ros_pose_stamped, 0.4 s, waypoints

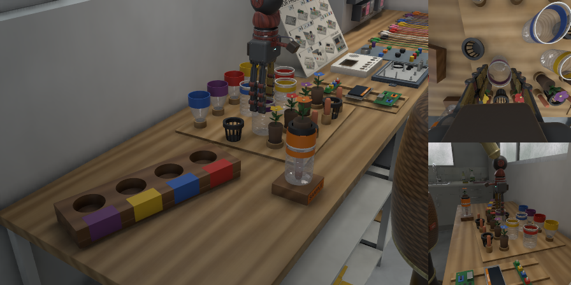R 583 127 109, 0 1 -100, 37 -93 -1, 56. Base. Camera -303 927 614, 72 -51 -47, -59 -81 -3
pose: {position: {x: 0.5825, y: 0.1274, z: 0.1090}, orientation: {x: -0.983, y: -0.186, z: 0.000, w: 0.004}}
gripper: {position: 0.0563}
base: {forward: 0.0000, left: 0.0000, turn_left: 0.000}

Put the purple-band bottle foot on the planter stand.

pose: {position: {x: 0.5789, y: 0.1427, z: 0.1821}, orientation: {x: -0.983, y: -0.182, z: -0.001, w: 0.004}}
gripper: {position: 0.0539}
base: {forward: -0.0001, left: 0.0000, turn_left: 0.000}
